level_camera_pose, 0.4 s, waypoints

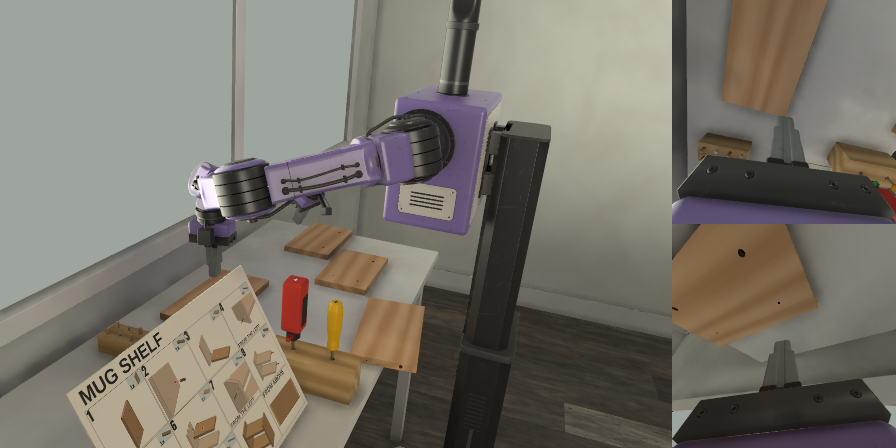R -78 601 1686, -32 86 39, -65 10 -75, 0. L -239 555 1165, 5 100 0, 97 -5 -22, 0. Base. Camera 1458, 3 34 94, 100 -7 0
R480650671468586539435510425000 L440639541505600500597495478000 B500500500

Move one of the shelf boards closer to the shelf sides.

R460645649469592525411481458000 L431642535503600500596497472000
